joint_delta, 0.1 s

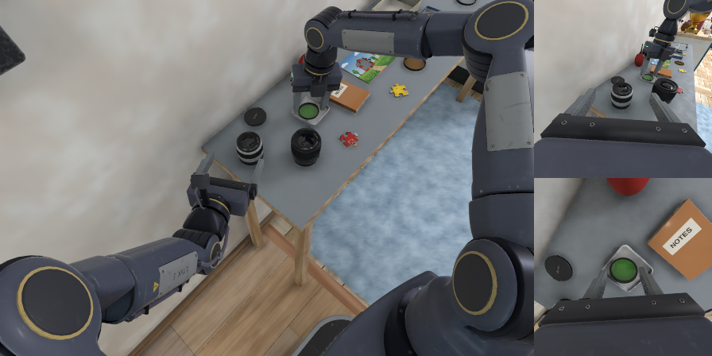R joints 51 62 49 66 -62 65 -138, 561 -440 29, 8 8 -99, -64 -76 -11, 58. L joints -16 69 5 98 137 45 -5, 539 -168 107, 49 -83 -26, -86 -50 0, 98. Torso joints 539. Base. Camera 193 36 710, 39 -32 -87, -72 -69 -7

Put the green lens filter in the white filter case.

R502475508511515516500540 B500500500
